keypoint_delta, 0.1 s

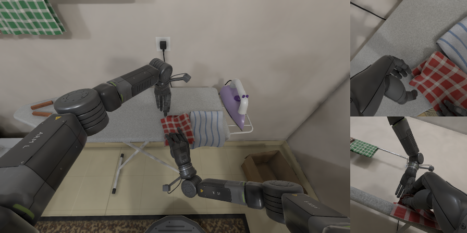R -29 580 387, -42 18 89, -2 -98 19, 0, tips 15 40 126, 22 52 126, 4 49 127, -12 47 122, -28 90 109. L -43 540 505, -3 87 -48, -4 -49 -87, 43, tips 15 -18 124, 21 -76 125, 4 -76 125, -13 -77 121, -27 -78 109. Base. Head 0 49. Camera 1484, 0 75 66, 100 0 0

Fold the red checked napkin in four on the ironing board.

R500500500t500512496i499491497m500495497r500501500l500500500 L490473487501518518504508533t500500500i500500500m500500500r500500500l500500500 B500500500 E500500
